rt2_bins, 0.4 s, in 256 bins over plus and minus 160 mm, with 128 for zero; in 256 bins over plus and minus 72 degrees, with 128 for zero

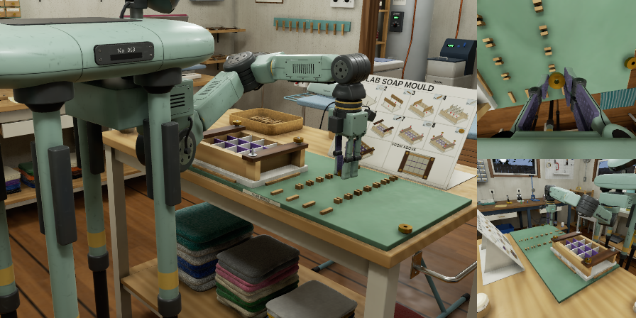R 531 -310 949, 1 -1 -100, -28 -96 1, 27. Base. Camera -531 -917 1354, 71 64 -31, 67 -74 1

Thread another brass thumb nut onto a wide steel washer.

0 125 212 160 128 128 180 215 128 128 128
